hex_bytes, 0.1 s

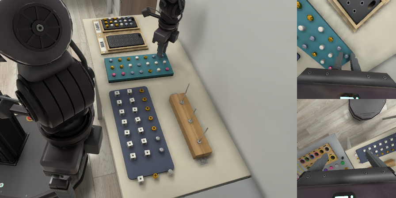R -77 435 171, 0 100 0, 9 0 100, 110. L 130 654 717, 0 100 0, 51 0 86, 21. Base. Camera 693, 10 80 59, 99 -12 0

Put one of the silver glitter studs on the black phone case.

800800800800800800000803801822800800800CFE800800800
